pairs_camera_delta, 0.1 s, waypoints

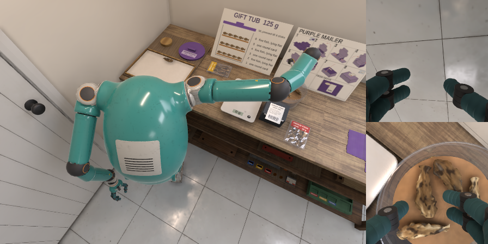R 572 -207 1050, 1 38 93, 97 -22 8, 42, tips 0 -31 145, 12 27 147, -12 31 146. L -418 494 1275, 13 74 66, 64 -57 52, 39, tips 0 29 146, 12 -28 146, -12 -28 146. Base. Camera 1678, -3 -51 -86

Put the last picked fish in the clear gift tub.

R: position x=-21 y=-24 z=-20 rotation rx=-0.6 ry=+1.7 rz=+4.0 grip=-1 thumb thumb_x=+0 thumb_y=+1 thumb_z=+0 index index_x=+0 index_y=-1 index_z=+0 middle middle_x=+0 middle_y=-1 middle_z=+0 | L: position x=+0 y=+0 z=-1 grip=-1 thumb thumb_x=+0 thumb_y=+0 thumb_z=+0 index index_x=+0 index_y=+0 index_z=+0 middle middle_x=+0 middle_y=+0 middle_z=+0 | base forward=+0 left=+0 turn_left=-0.1
